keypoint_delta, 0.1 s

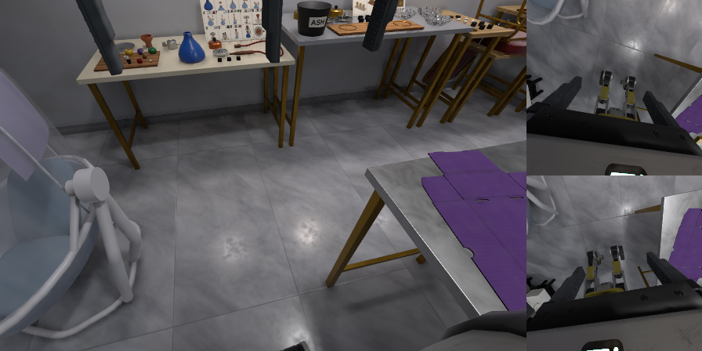R 68 86 281, 0 100 0, 96 0 28, 110. L -205 88 222, 0 100 0, 96 0 29, 110. Base. Camera 438, 0 73 69, 100 0 0

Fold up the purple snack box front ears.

R502501502499499499499499499 L501500502500500500500500500 B535498454
